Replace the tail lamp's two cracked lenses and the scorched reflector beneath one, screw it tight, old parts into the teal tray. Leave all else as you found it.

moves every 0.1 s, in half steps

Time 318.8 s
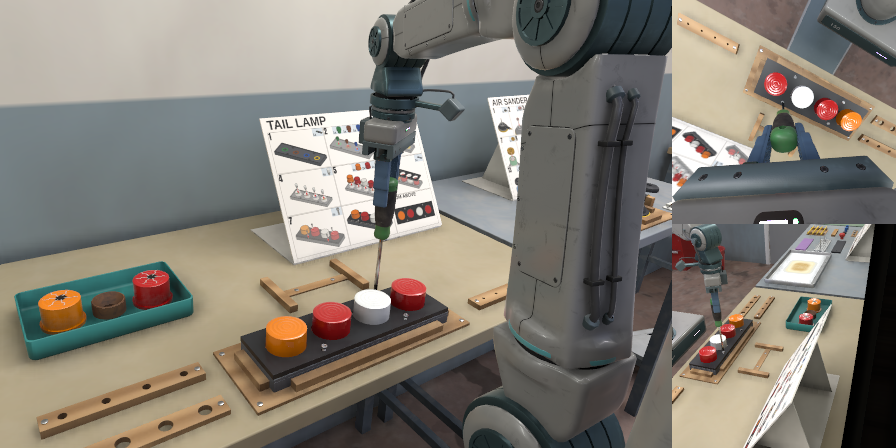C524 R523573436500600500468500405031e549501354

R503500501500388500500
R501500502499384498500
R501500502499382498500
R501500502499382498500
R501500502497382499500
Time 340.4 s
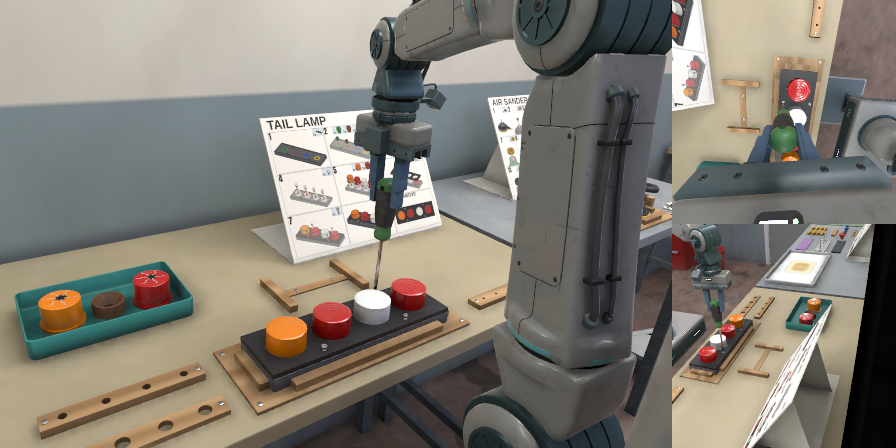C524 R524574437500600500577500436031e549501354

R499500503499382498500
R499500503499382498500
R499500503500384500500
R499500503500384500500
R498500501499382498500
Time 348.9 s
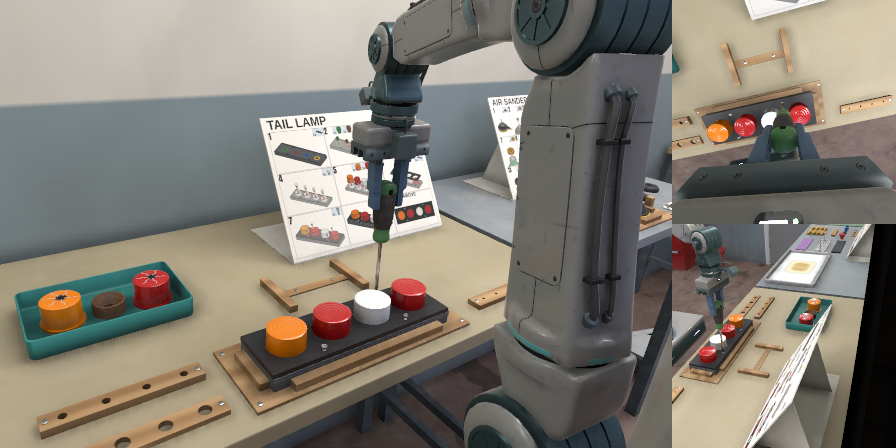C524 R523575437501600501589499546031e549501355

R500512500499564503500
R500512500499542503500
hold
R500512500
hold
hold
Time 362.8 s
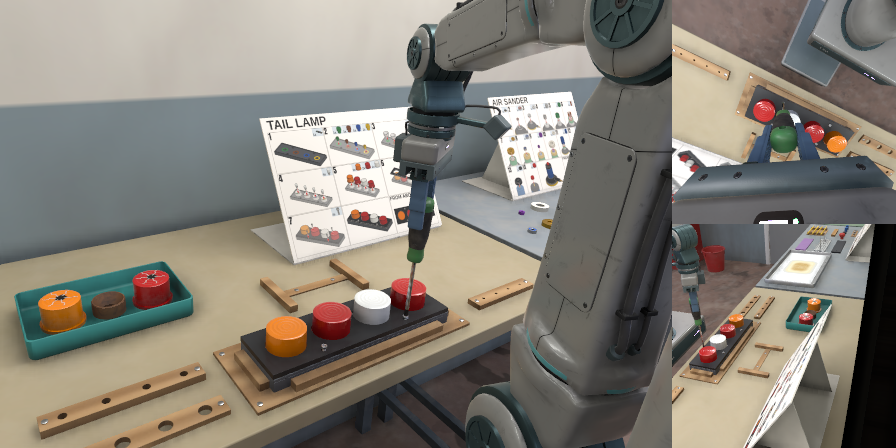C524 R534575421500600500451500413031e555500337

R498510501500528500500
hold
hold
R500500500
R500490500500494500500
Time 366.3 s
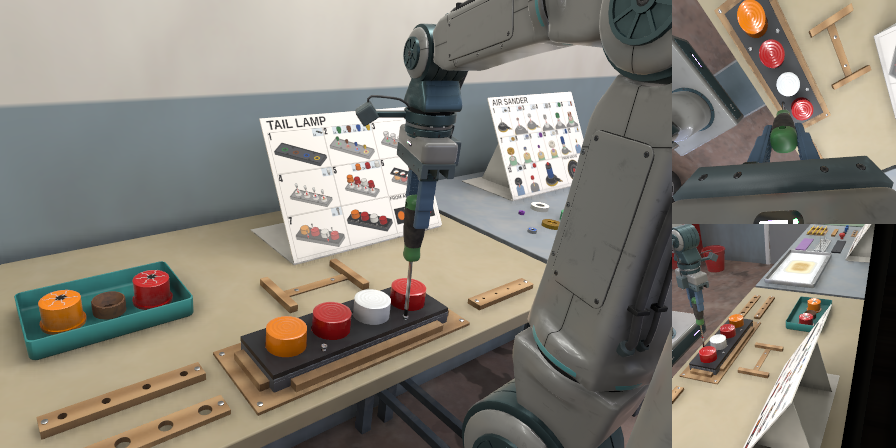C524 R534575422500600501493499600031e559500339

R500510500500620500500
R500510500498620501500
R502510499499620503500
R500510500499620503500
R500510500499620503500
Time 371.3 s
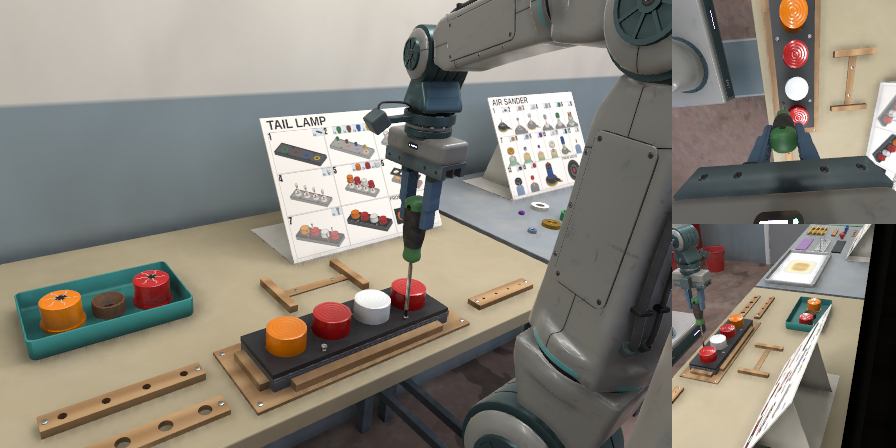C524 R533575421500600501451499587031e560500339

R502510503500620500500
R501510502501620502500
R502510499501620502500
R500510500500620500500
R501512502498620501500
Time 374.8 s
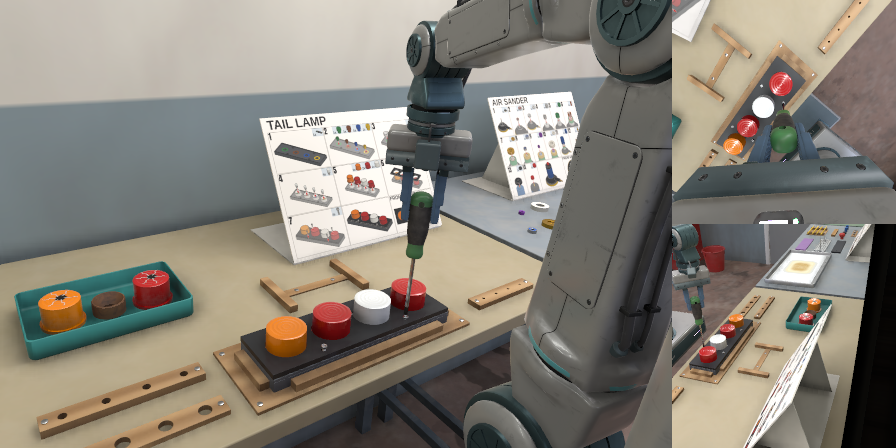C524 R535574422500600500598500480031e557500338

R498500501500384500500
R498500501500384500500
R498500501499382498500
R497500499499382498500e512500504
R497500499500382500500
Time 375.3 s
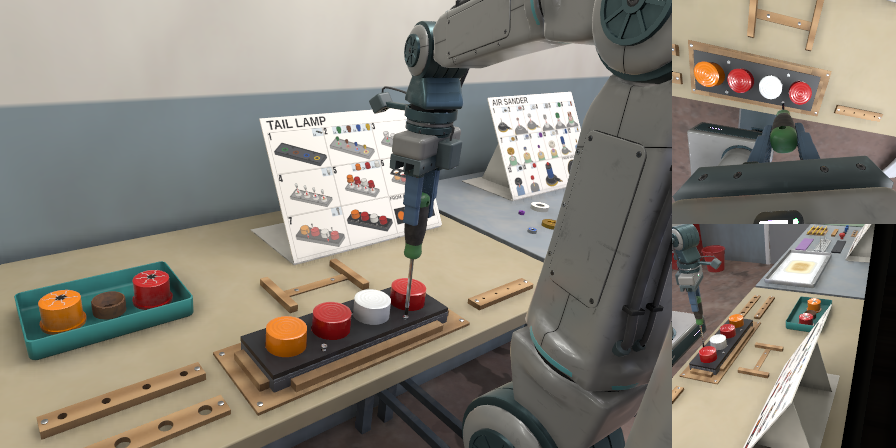C524 R534574422500600500553500585031e559500339

R496500498500382500500
R498500497499382498500
R499500498499382498500
R499500498500382500500
R499500498500382500500
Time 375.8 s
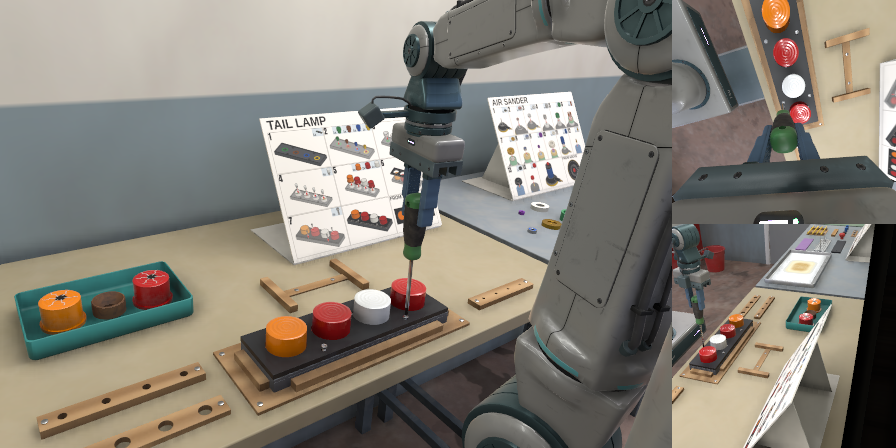C524 R533574422500600500448500586031e561500339

R501502497500392500500
R501508497500432500500
R502514499500482500500
R500512500500544500500
R499510503500594500500
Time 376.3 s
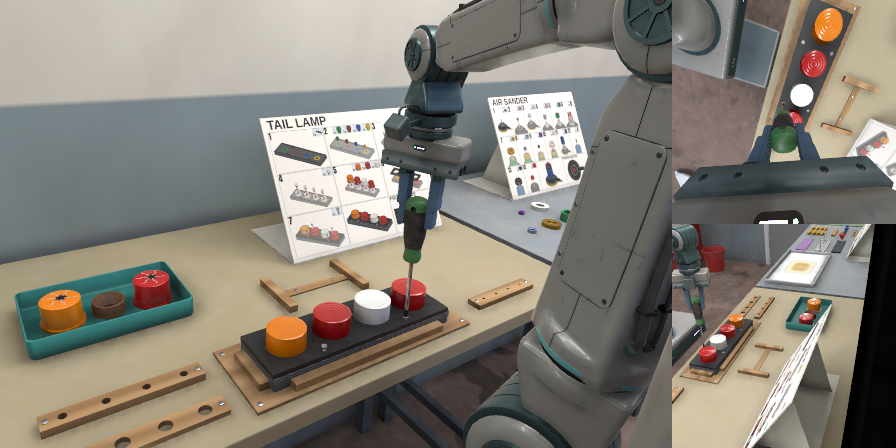C524 R533575421500600501420499560031e562500339

R500510504500616500500
R500510504498620501500
R501510502500620500500
R500510500500620500500
R500510500500620500500
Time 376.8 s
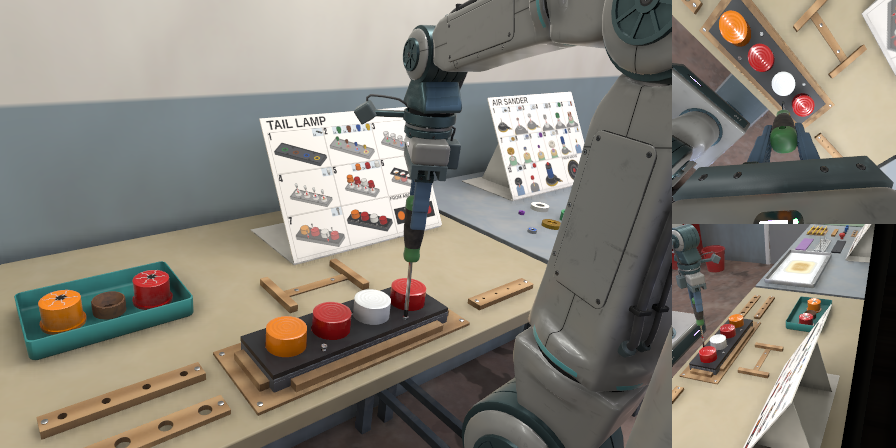C524 R534575422500600501515499599031e560500339

R501512502499620503500
R500512500499620503500
R500512500499620503500
R500512500499620503500
R500512500499622503500
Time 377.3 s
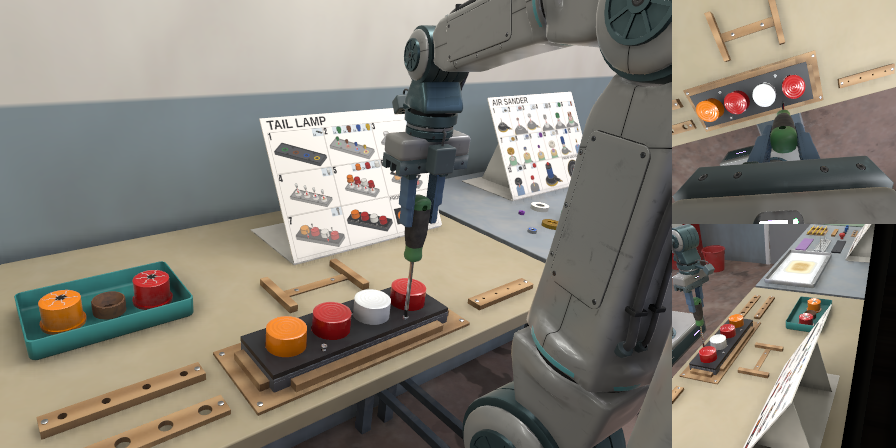C524 R534575422501600501595499531031e558500339

R500512500499622503500
R500512500499620503500
R500512500501620502500
R500512500501620502500
R500512500501620502500
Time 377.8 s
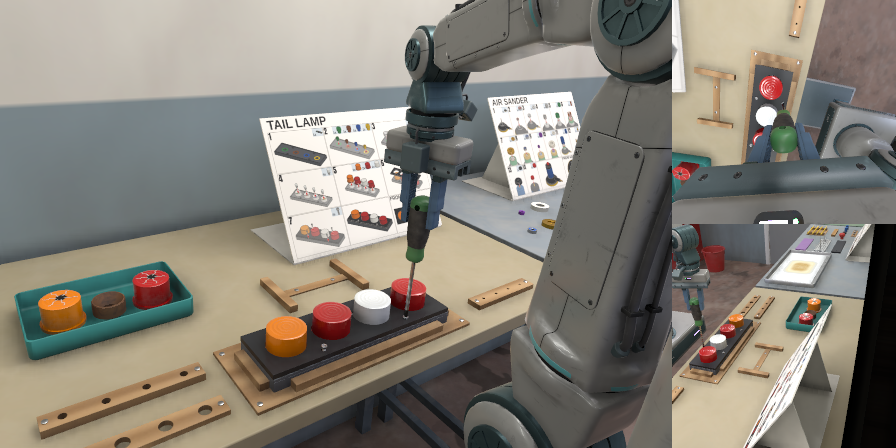C524 R535575421501600500570499429031e557499339

R500512500501620502500
R499512498501620502500
R498512497503620501500
R496512498503620501500
R497512499501612502500
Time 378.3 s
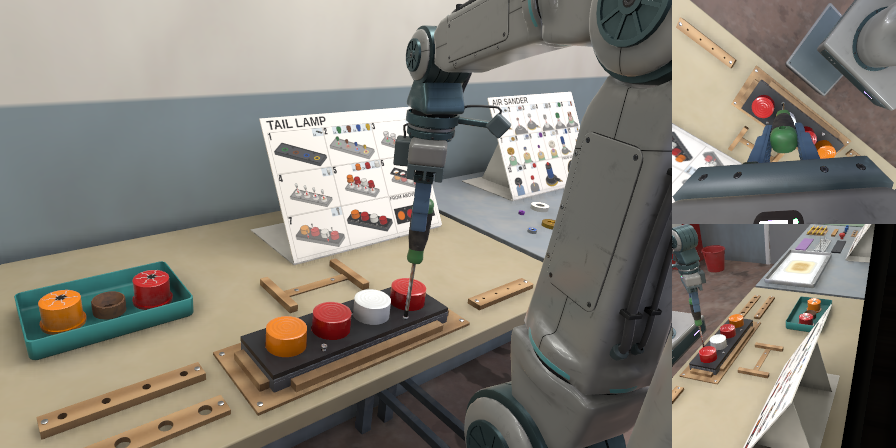C524 R534575421500600500469500405031e556500337

R498512501500572500500
R498512501500528500500
hold
hold
R500500500
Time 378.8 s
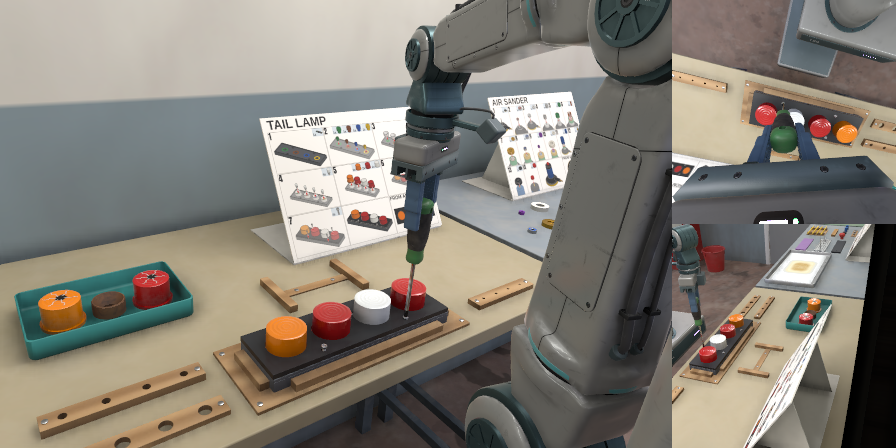C524 R534575421500600500441500419031e556499337

R500492500500494500500
R501490502500454500500
R504494502500408500500
R504498502497386499500
R501500502499382498500
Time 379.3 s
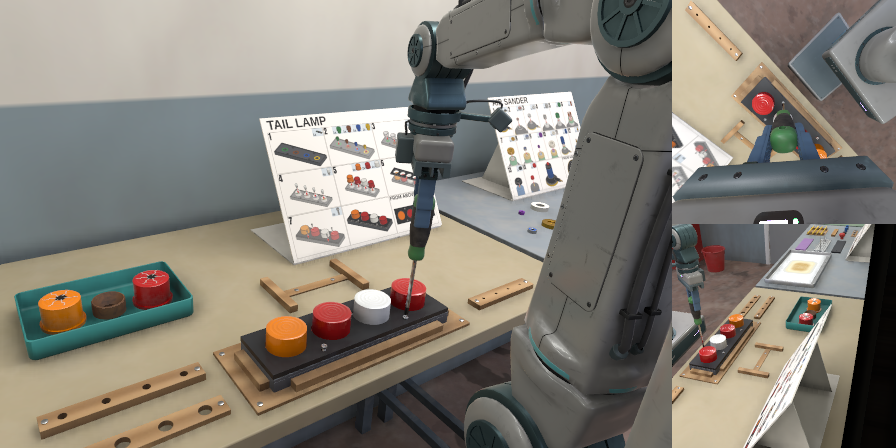C524 R535574421500600500505500400031e557500337

R499500503499382498500
R501500502499382498500
R502500503498384501500
R499500503498384501500
R499500503499382498500
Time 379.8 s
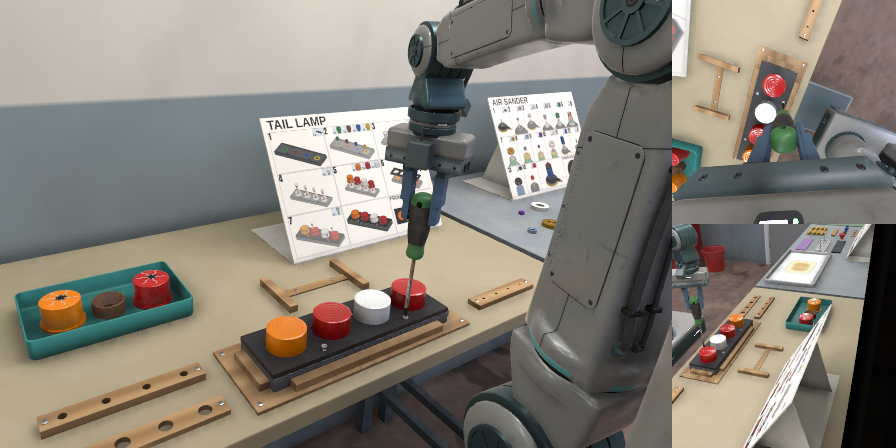C524 R535574422500600500591500459031e558500338

R499500503501382497500
R499500503500382500500
R498500501500382500500
R497500502499382498500
R496500500499382498500
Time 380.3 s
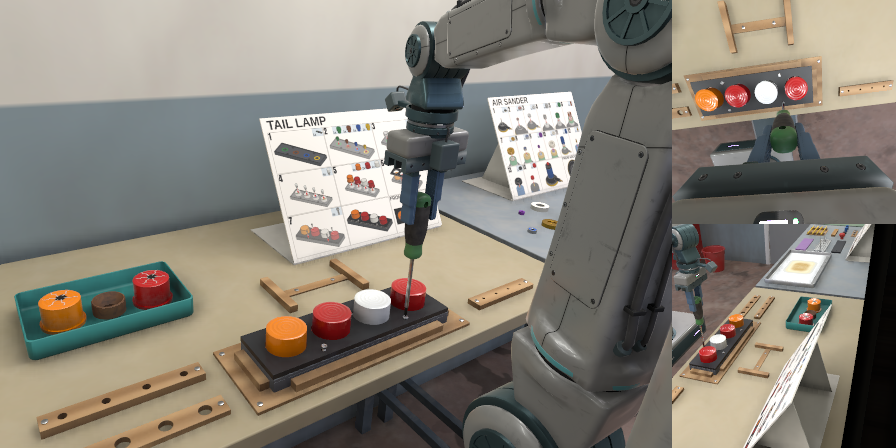C524 R534574422500600500584500554031e558500339

R497500499499382498500
R499500498500382500500
R499500498500384500500
R496500498500384500500
R498500497499382498500
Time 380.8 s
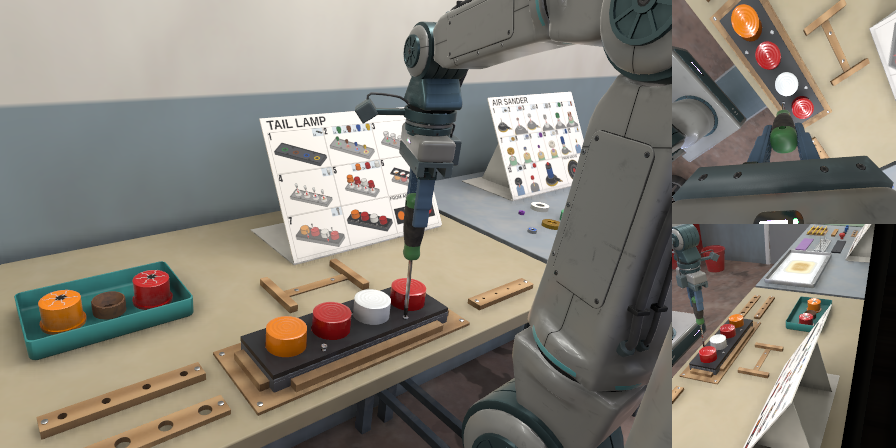C524 R533574422500600500479500598031e560500339

R499500498499382498500
R501500497500382500500
R501500497500390500500e514502500
R501508497500432500500
R500516500500484500500
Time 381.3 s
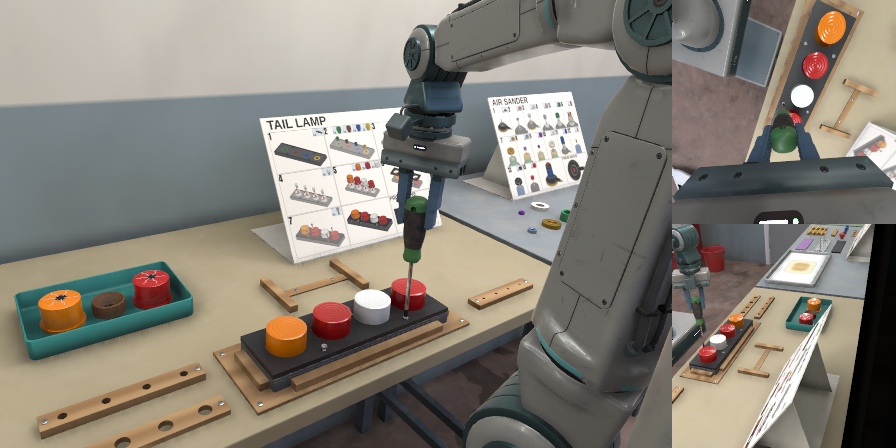C524 R533575421500600500413500550031e562500339

R501512502500544500500
R499510503500592500500
R500510504500616500500
R500510504500620500500
R501510502500620500500
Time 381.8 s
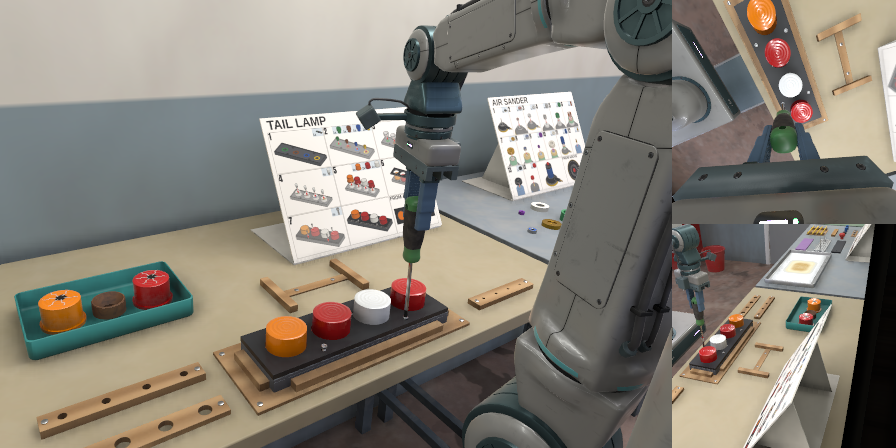C524 R533575422500600501482499598031e560500339

R501510502500620500500
R502510499501620502500
R502510499499620503500
R500510500498620501500
R500510500498620501500
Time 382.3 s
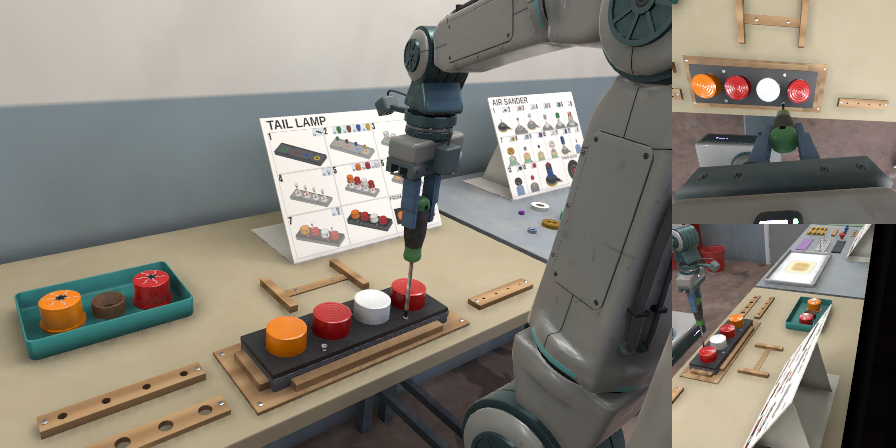C524 R534575422501600501580499560031e559500339

R500510500499620503500
R502510499499622503500
R500510500499622503500
R500510500499620503500
R500512500499620503500
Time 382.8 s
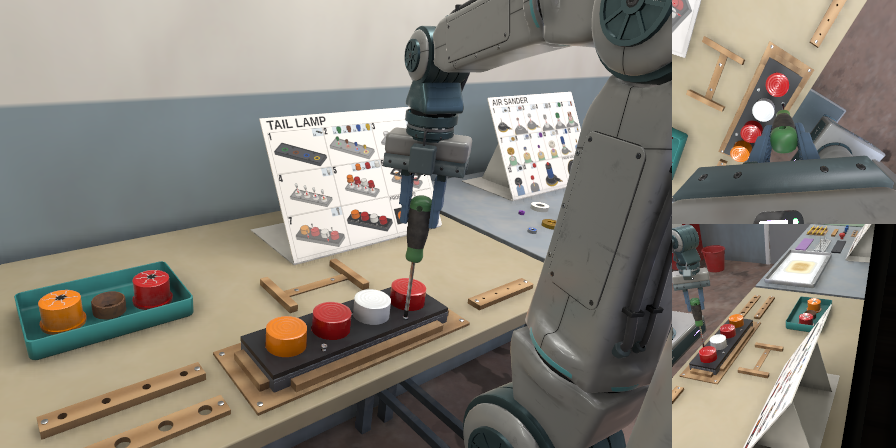C524 R535575422501600500590499456031e558500339

R500512500501620502500
R499512498501620502500
R499512498501620502500
R499512498501620502500
R498512497501620502500
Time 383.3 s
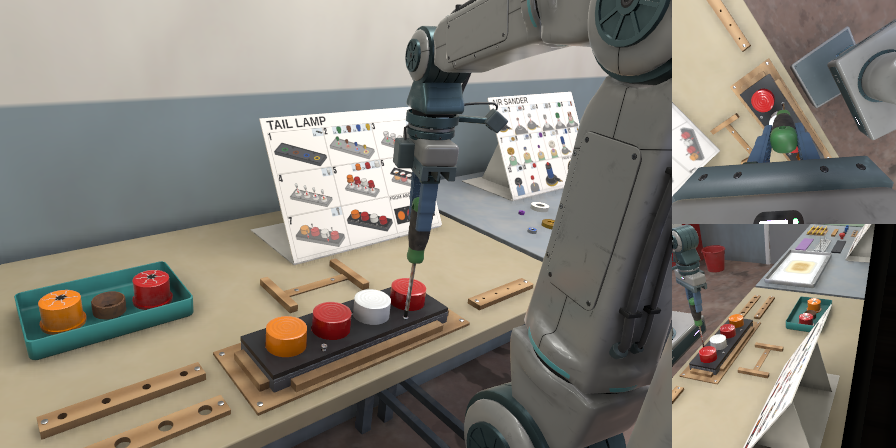C524 R535575421500600500501500400031e557500338

R498512497501620502500
R497512499501612502500
R497512499500572500500
R498512501500528500500
hold
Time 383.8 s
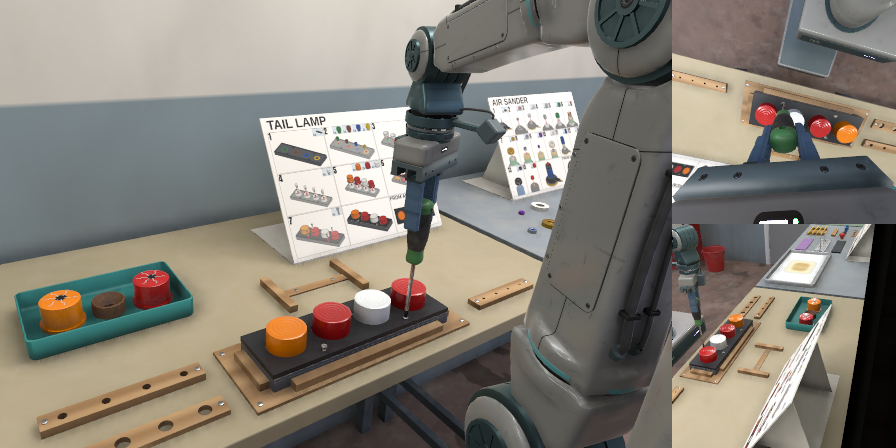C524 R534575420500600500441500419031e556500337

hold
R500500500
R500492500500494500500
R501490502500452500500
R501494502500408500500
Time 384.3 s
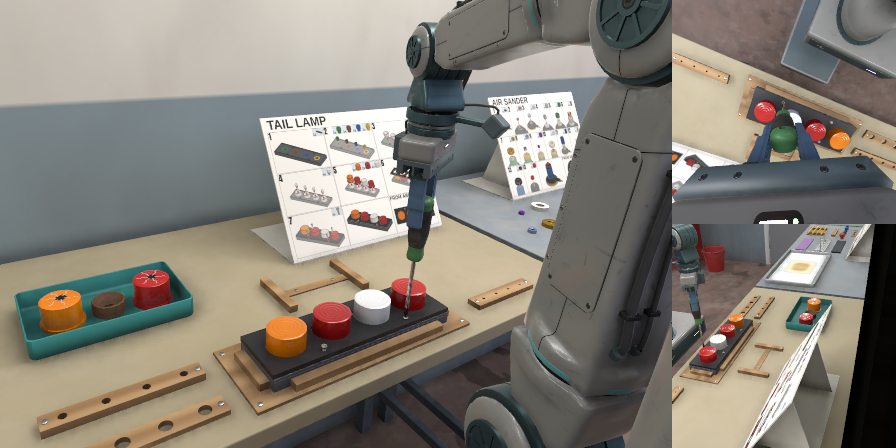C524 R534574421500600500462500407031e556500337

R502498503499388498500
R504500502499382498500
R501500502497382499500
R501500502497382499500
R500500504500382500500
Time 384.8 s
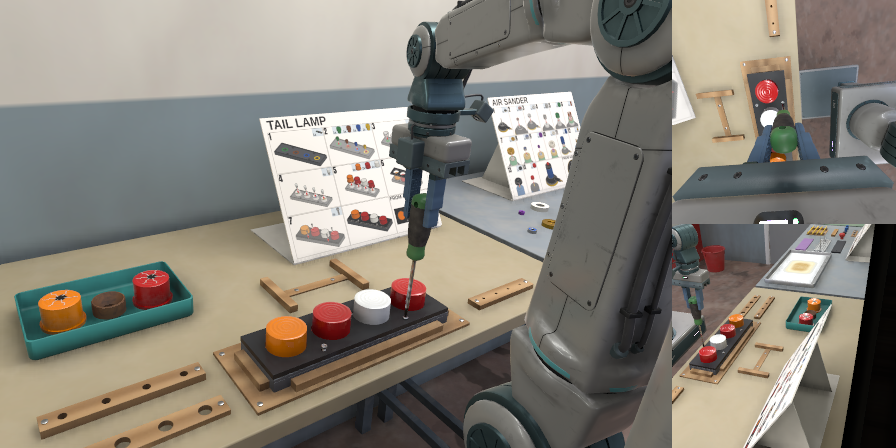C524 R535574421500600500556499417031e557500338

R499500503500382500500
R499500503499384498500
R499500503499382498500
R499500503499382498500
R498500501500382500500
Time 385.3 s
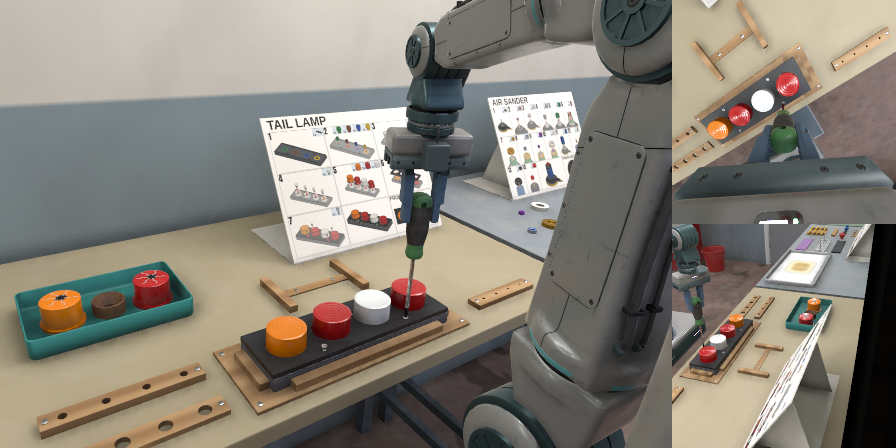C524 R534574422500600500597500524031e558500339

R498500501500382500500
R497500499499382498500
R497500499499384498500
R497500499499384498500
R497500499500382500500
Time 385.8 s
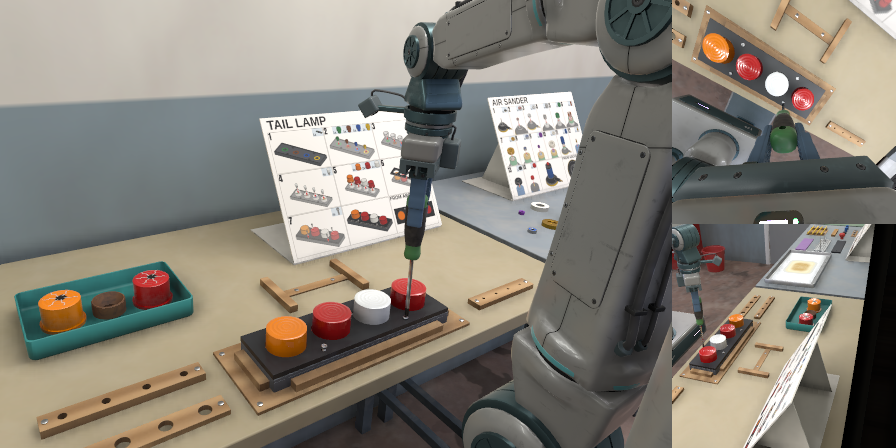C524 R534574422500600500534500594031e559500339

R496500498500382500500
R498500497500382500500e514500503
R501500497499382498500
R501500497499382498500
R501500497500390500500
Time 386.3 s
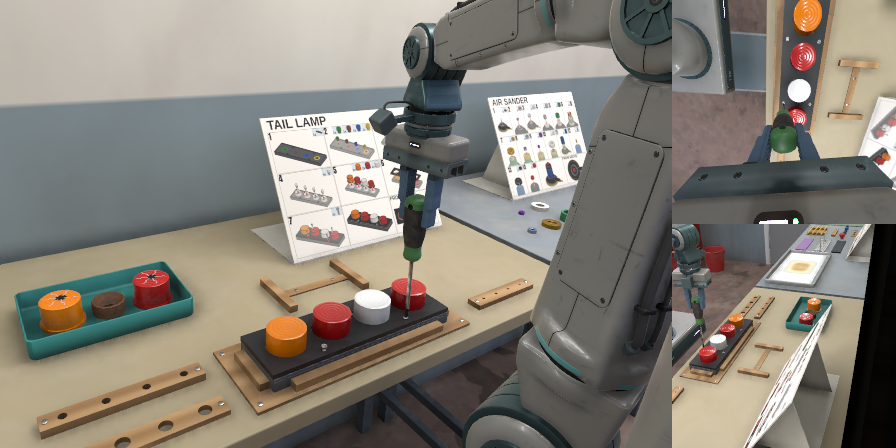C524 R533575421500600500431500572031e561500340

R499508498500432500500
R500516500500484500500
R499514503500542500500
R501512502501588502500
R499512503501608502500
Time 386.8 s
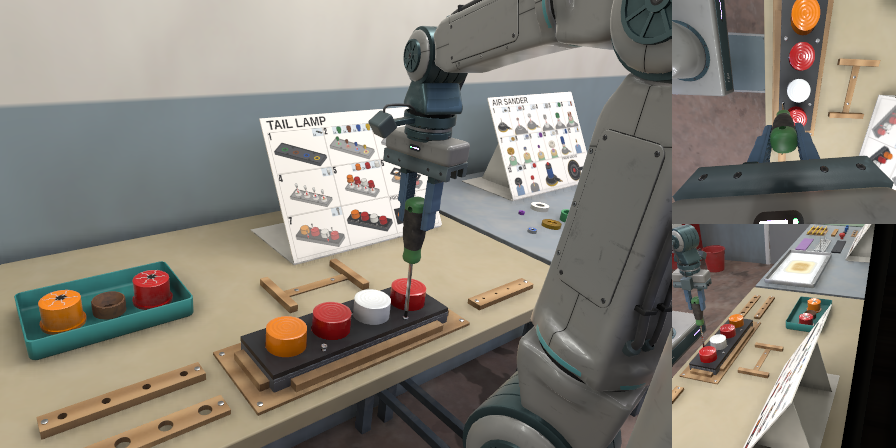C524 R533576421500600501432499574031e561500339

R499512503500612500500
R499512503498614501500
R501512502499614503500
R501512502501614502500
R500512500498614501500
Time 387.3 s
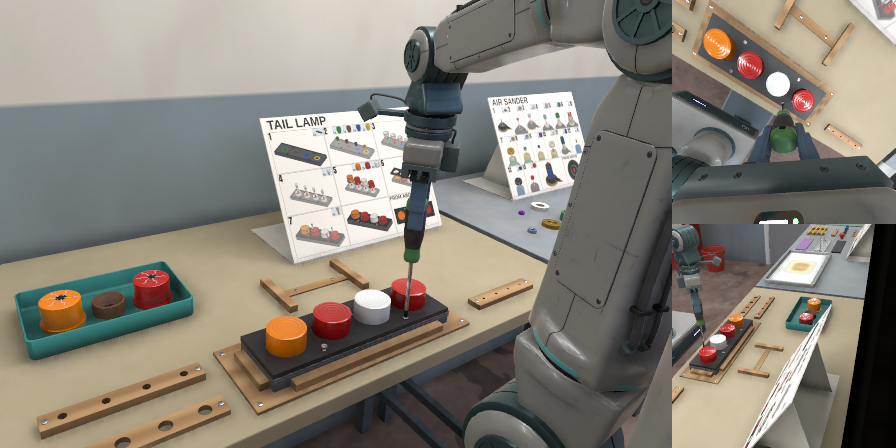C524 R534576422500600501539499592031e560500339

R501512502498614501500
R503512501499614503500
R503512501499616503500
R503512501500608500500
R500512500500570500500
